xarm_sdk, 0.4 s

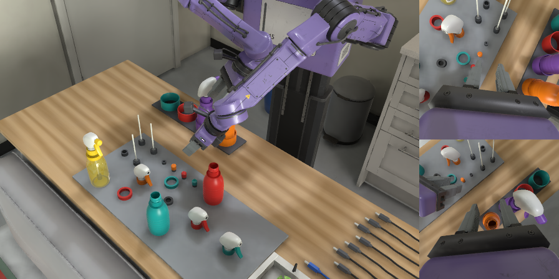R 405 -93 179, 36 -45 -82, -67 -73 10, 47. L 549 -84 105, 7 -56 -83, -99 -12 0, 34. Base. Camera 1284 444 945, -63 -40 -67, -54 84 0
right.set_servo_cartesian([405.3, -93.3, 179.3, 173.0, -34.6, -38.6])
right.set_gripper_position(425)
left.set_servo_cartesian([549.2, -84.0, 105.0, -179.7, -34.1, -83.2])
left.set_gripper_position(303)
base.move(0.0, 0.0, 0.0)

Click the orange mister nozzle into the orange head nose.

right.set_servo_cartesian([498.3, -175.9, 184.1, 162.7, -20.4, -8.2])
left.set_servo_cartesian([578.7, -121.8, 76.9, -180.0, -38.7, -68.7])
